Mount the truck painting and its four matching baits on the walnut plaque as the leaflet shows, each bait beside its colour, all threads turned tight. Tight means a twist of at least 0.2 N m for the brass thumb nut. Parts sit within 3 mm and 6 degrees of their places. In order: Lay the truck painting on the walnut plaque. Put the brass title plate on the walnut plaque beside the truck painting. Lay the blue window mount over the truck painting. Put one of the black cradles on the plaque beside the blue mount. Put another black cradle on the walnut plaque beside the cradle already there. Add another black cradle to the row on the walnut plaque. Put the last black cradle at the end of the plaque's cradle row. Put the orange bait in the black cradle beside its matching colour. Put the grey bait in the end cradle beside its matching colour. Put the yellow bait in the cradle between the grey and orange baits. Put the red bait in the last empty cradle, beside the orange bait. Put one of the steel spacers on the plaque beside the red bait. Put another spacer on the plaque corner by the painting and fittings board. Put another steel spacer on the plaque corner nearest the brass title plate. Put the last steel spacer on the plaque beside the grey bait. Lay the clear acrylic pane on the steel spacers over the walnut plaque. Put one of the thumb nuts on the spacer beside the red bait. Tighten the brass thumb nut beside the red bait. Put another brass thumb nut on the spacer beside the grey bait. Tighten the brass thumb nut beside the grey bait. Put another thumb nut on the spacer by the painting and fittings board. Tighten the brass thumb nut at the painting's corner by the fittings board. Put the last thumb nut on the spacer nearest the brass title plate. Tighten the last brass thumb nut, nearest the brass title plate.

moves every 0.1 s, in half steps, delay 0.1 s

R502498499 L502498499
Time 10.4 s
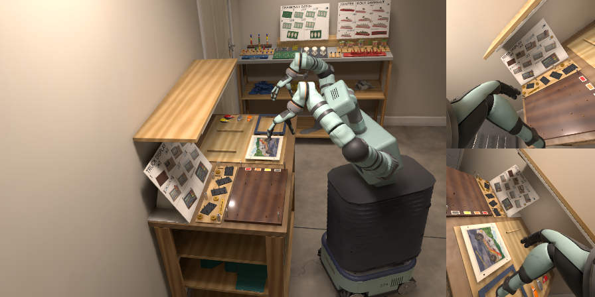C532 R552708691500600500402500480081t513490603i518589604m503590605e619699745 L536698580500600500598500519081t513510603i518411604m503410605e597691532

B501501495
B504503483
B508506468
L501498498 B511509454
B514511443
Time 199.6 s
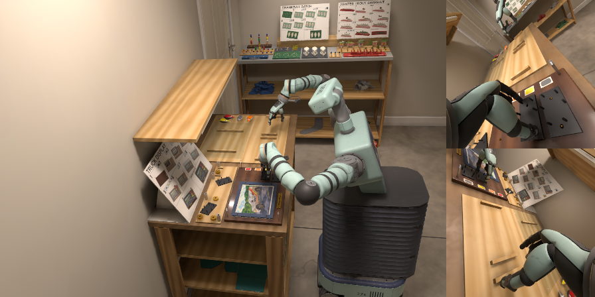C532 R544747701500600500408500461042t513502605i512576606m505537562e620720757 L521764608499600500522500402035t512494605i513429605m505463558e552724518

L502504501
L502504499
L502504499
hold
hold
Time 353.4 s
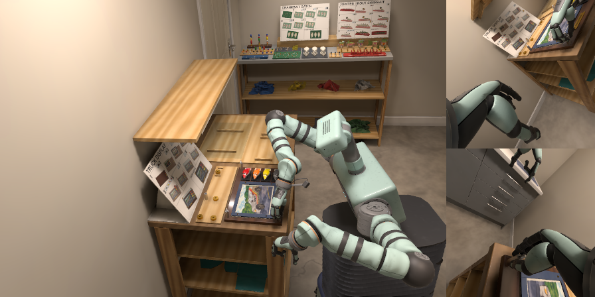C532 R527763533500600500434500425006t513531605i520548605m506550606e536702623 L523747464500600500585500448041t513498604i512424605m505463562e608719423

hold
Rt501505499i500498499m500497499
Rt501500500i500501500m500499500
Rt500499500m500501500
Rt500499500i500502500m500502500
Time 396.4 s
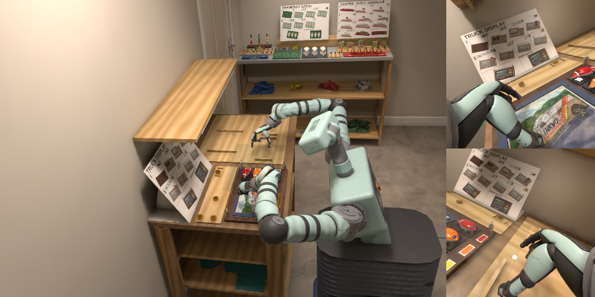C532 R518754654490591459402499522053t512493602i513580606m505537563e619720676 L498754560506591542598502481051t513506603i513420606m505463562e516713462

Ri505495501 B499502501
Ri505496501 B499503500
Li505504501 B499504500
Ri505497501 Li505503501 B499505500
Ri505498500 B499506500
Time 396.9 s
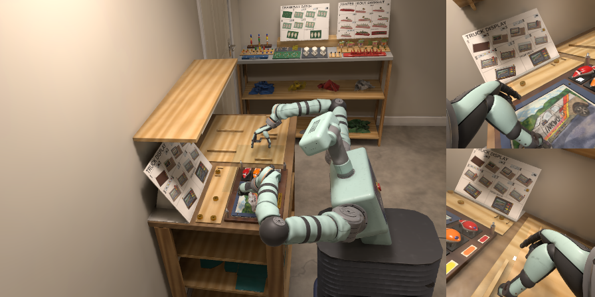C532 R518754652490591459402499522053t512493602i513579606m505537563e619720674 L498754558506591542598502481052t513506603i513420606m505463562e516713459

Li505502500 B498507500
Li505502500 B498508500
Ri505498501 Li505501500 B498509500
B497510500
Ri505497501 Li505502501 B497510500
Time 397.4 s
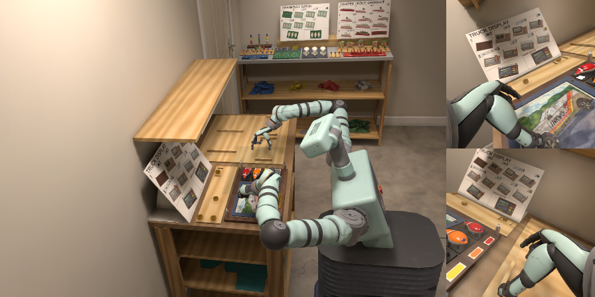C532 R518754647490591459402499522053t512493602i513580606m505537563e619720670 L498754553506591542598502481052t513505603i513419605m505463562e516713455

Ri505496501 Li505503501 B498510500
B498510501
Li505504501 B497510501
Ri505496501 B497509500
Li504504501 B498509500
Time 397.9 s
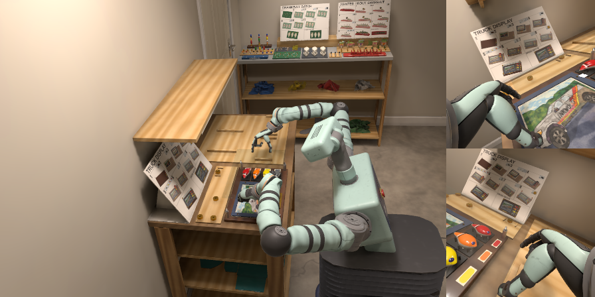C532 R518754641490591459402499522053t512493602i513580606m505537563e619720664 L498754547506591542598502481052t513505603i513420605m505463562e517713449

Li504504501 B498509500
Li504505502 B498508500
B498507500
Ri505496501 B499506500
Li505505501 B499505500
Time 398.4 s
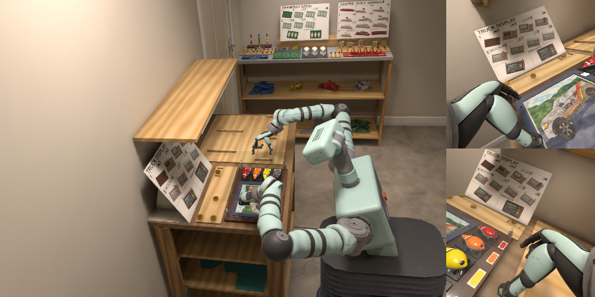C532 R518754637490591459402499522053t512493602i513579606m505537563e619720660 L499754542506591542598502481052t512506603i513420606m505463562e517713445

Ri505495501 B499504500
Li505503501 B499503500
hold
B500501500
Li505503501 B500502500
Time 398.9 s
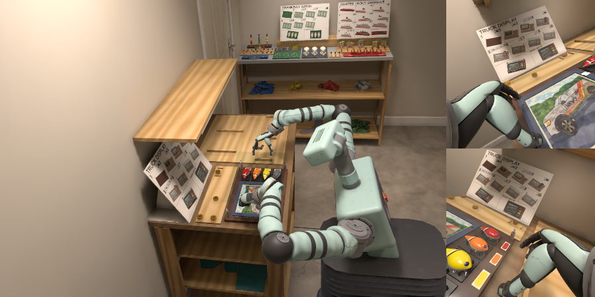C532 R518754635490591459402499522052t512493602i513578606m505537563e619720658 L499754541506591542598502481052t512506603i513420606m505463562e517713443

Rt505501500 B499504500
Ri504495501 Li505502501 B498506500
Li505502500 B498508501
Rt505501500 Li506502500 B498509501
Li506501500 B498508500
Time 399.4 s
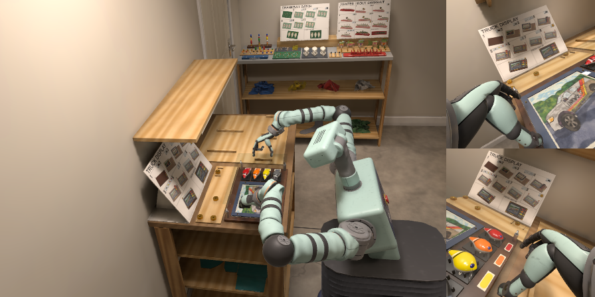C532 R518754631490591459402499522052t512493602i513578606m505537563e619720654 L499754537506591542598502481052t512506602i513419605m505463562e517713439

B498507500
Li505502501 B498506500
B499505500
Li505504501
hold
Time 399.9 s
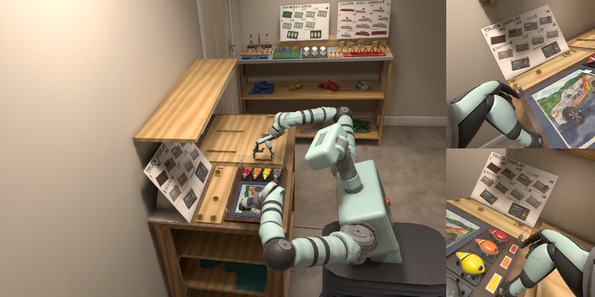C532 R518754628490591459402499522052t512493602i513578606m505537563e619720651 L499754534506591542598502481052t512505603i513419605m505463562e517713436

Li505504501
Li505504502
hold
Li505505502
Li505505501
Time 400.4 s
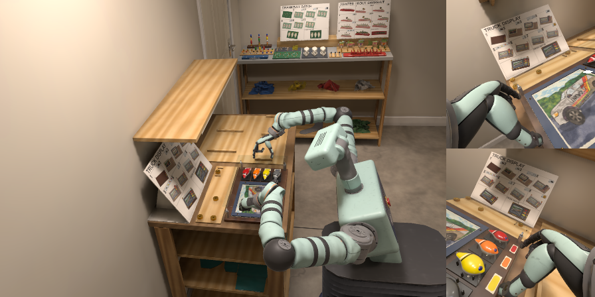C532 R518754628490591459402499522052t512493602i513578606m505537563e619720651 L499754534506591542598502481052t513505603i513420606m505463562e517713436

hold
Li505503501
hold
Li505502501
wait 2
Li506502500
hold
Li506501500
hold
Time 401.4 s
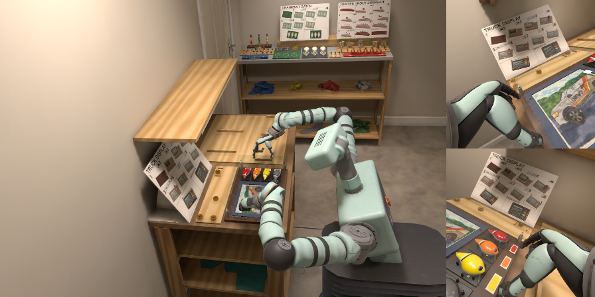C532 R518754628490591459402499522052t512493602i513578606m505537563e619720651 L499754534506591542598502481052t512505603i513419605m505463562e517713436

Ri505496502 Li505502501
Li505503501
Li505504502
Ri505495501
Ri505496501 Li505505501
Ri505497500
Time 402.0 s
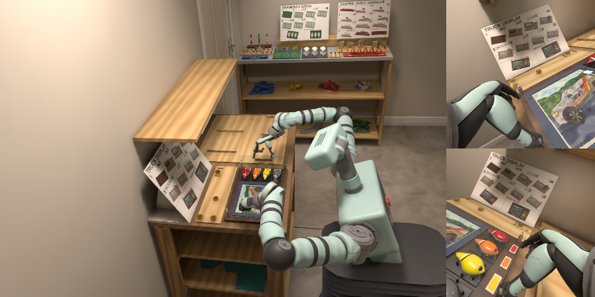C532 R518754629490591459402499522052t512493602i513579606m505537563e619720651 L499754534506591542598502481052t513505603i513419606m505463562e517713436

Ri505498500 Li505504501
Ri505499500
hold
hold
hold
Ri505497501
Li505503501
Ri505496501
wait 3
Ri505496502
Li505503501
Ri505495501
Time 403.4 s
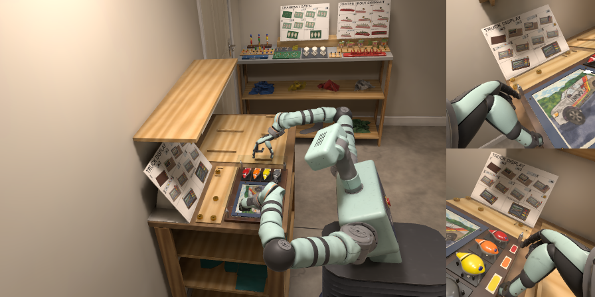C532 R518754628490591459402499522052t512493602i513580606m505537563e619720651 L499754534506591542598502481052t513506603i513420606m505463562e517713436

Li505502501
Ri505496501
Ri505498501
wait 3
Ri506497501 Li505502500
hold
Ri506498501
hold
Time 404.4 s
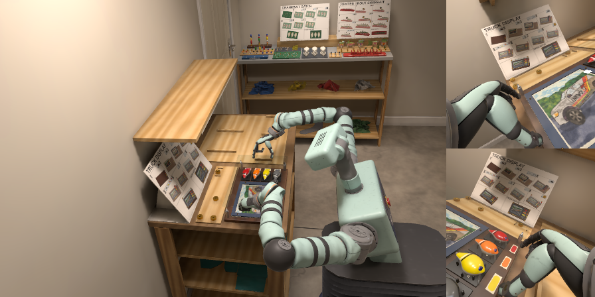C532 R518754628490591459402499522053t512493602i513581606m505537563e619720651 L499754534506591542598502481052t512505603i513419605m505463562e517713436

Li504502501
Li504503501
Ri505498500
Li505504501
hold
Li505504502
Ri505498501 Li505505502
R499504487i505497501 L503504503
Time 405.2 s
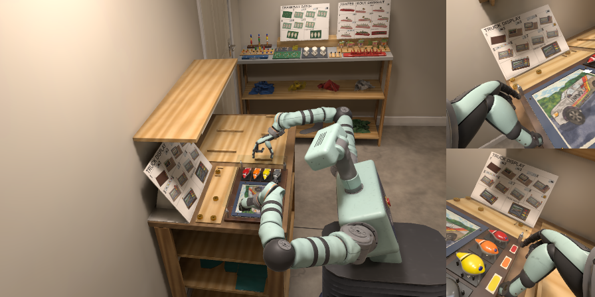C532 R518754628490591459402499522053t512493602i513581605m505537563e619720651 L499754534506591542598502481052t513505603i513420606m505463562e517713436

R499514487501498502500 L501514502499504502500
R499516487i505496501 L501516502
R499510487i504496501 L503512503i505504501
R499504489499498502500 L503506503502502501500i505503501
Ri504496501 L505500504
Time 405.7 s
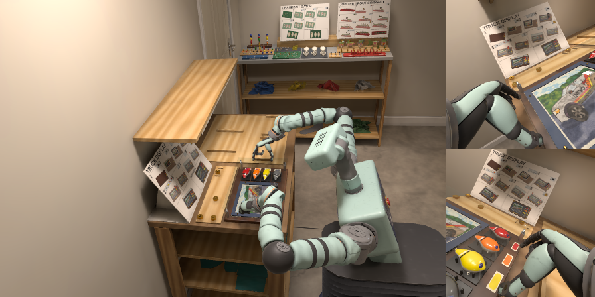C532 R518758628489591459402498522052t512493602i513579606m505537563e620721651 L498758534506591542598503481051t513506603i513420606m505463562e516715436

Li505502501
Ri504496501
hold
Ri504495501 Li505502500
hold
Li505501500
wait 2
Li505502501
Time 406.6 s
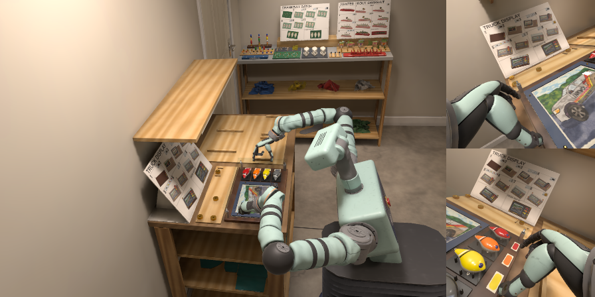C532 R518758628488591459402497522052t513493602i514578606m505537563e620721651 L498758534506591542598503481051t513505603i513420605m505463562e516715436

Li505503501
hold
Li505504501
hold
Ri503496501 Li505504502
Li505504502
Li505505501
Li505505501
Li505504501
Li505502501
hold
Ri504496501
hold
Li505503501
Li505502501
hold
Ri504497501
Li505502500
hold
Li505501500
